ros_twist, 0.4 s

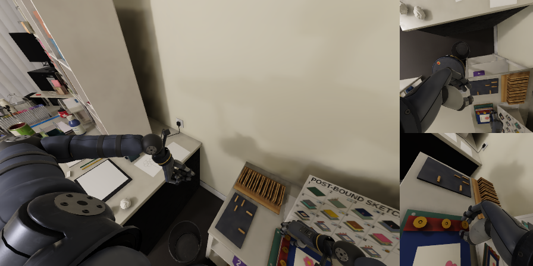R 457 -231 59, 0 0 -100, 54 84 0, 21, tips 14 28 124, 24 64 125, 5 64 125, -10 43 56, -22 42 51. L 388 235 304, 33 -81 -49, 19 -45 87, 17, tips 15 -31 125, 24 -62 126, 6 -63 125, -10 -40 66, -21 -39 60. Base. Camera 125 42 808, 67 37 -64, 48 -88 0

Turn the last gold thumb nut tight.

right_twist: {linear: {x: 0.000, y: 0.000, z: 0.000}, angular: {x: -0.01, y: 0.00, z: 1.32}}
right_gripper: {position: 0.021}
right_thumb: {thumb_x: 0.000, thumb_y: 0.000, thumb_z: 0.000}
right_index: {index_x: 0.000, index_y: 0.000, index_z: 0.000}
right_middle: {middle_x: 0.000, middle_y: 0.000, middle_z: 0.000}
right_ring: {ring_x: 0.000, ring_y: 0.000, ring_z: 0.000}
right_little: {little_x: 0.000, little_y: 0.000, little_z: 0.000}
left_twist: {linear: {x: 0.000, y: 0.000, z: 0.000}, angular: {x: 0.00, y: 0.00, z: 0.00}}
left_gripper: {position: 0.016}
left_thumb: {thumb_x: 0.000, thumb_y: 0.000, thumb_z: 0.000}
left_index: {index_x: 0.000, index_y: 0.000, index_z: 0.000}
left_middle: {middle_x: 0.000, middle_y: 0.000, middle_z: 0.000}
left_ring: {ring_x: 0.000, ring_y: 0.000, ring_z: 0.000}
left_little: {little_x: 0.000, little_y: 0.000, little_z: 0.000}
cmd_vel: {linear: {x: 0.000, y: 0.000}, angular: {z: 0.000}}
